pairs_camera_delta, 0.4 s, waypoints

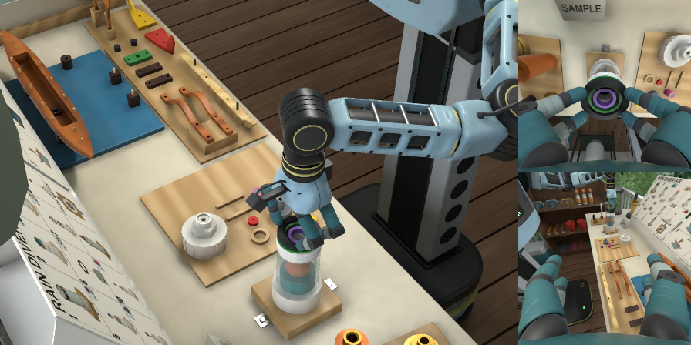R -127 -468 1545, 32 89 -32, -94 26 -23, 112, tips 19 -66 131, 19 66 131, -19 66 131, -19 -66 131. L 61 90 1191, 0 71 70, -56 -58 59, 43, tips 19 31 115, 19 -29 115, -19 -30 115, -19 30 116. Base. Camera 1080, 0 -71 -70

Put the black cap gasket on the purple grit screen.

R: position x=+0 y=+0 z=+0 | L: position x=+0 y=+3 z=+2 grip=-15 thumb thumb_x=+0 thumb_y=-4 thumb_z=-1 index index_x=+0 index_y=+7 index_z=-3 middle middle_x=+0 middle_y=+6 middle_z=-2 ring ring_x=+0 ring_y=-7 ring_z=-3
